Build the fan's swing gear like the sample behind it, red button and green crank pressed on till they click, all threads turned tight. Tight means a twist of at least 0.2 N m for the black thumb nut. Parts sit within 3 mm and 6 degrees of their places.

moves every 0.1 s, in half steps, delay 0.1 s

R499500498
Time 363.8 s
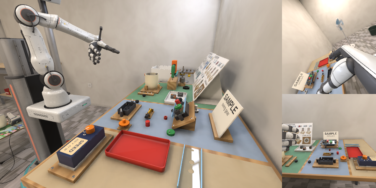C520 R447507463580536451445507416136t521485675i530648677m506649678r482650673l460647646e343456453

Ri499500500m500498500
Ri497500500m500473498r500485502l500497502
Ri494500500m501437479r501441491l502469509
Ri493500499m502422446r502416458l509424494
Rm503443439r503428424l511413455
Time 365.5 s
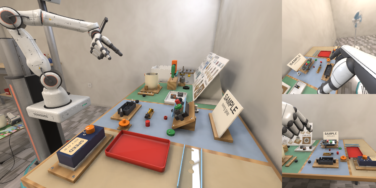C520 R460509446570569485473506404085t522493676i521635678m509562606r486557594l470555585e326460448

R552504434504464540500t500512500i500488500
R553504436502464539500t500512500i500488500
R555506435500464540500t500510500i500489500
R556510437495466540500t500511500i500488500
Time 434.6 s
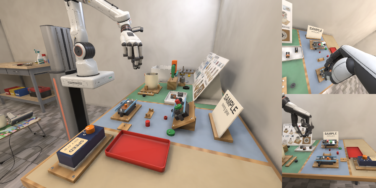C520 R490523442501600500535500406016t522545677i534581678m509584678r486560583l469559575e385414503

R495518489500504500500
R492540479500510500500
R486566467500516500500m499496498l501499500
R482584458500522500500
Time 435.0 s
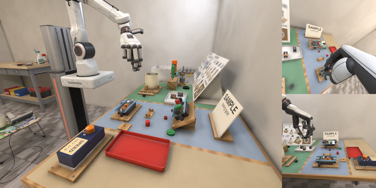C520 R489527439500600500532500405016t522545677i534581678m509584678r486560583l469559575e389414502

R480594454500524500500t502507498r500500499
R480594454499522498500t502508498m500496498r500501498l500501499
R482586460497520499500t501509498i499497499l500501498
R484572468497518499500i499496499r499501497l500501498
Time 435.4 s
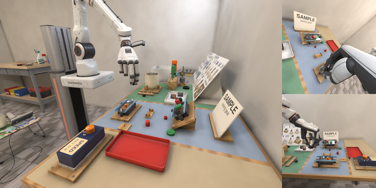C520 R485547430500600501516501401015t522546677i534582678m508583678r486560582l469558575e405414495

R490552480r499501498
R496532493497504499500
R499516498
R498508501t500507498m500496499
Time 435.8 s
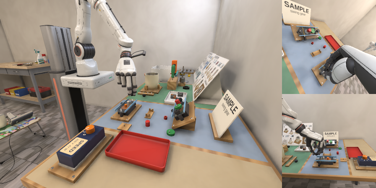C520 R483559425501600501508501400015t522546677i534582678m509583677r485561580l469559573e415417489

R498502501t500505499i499497499m500497499r500500501
Rl501499501
Rr500499502l501499502
hold
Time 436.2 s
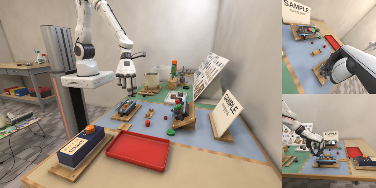C520 R483560425501600500508500400016t522545677i534582678m509583678r485560581l469559573e417417489

hold
R497506499
R497514499
R498520501
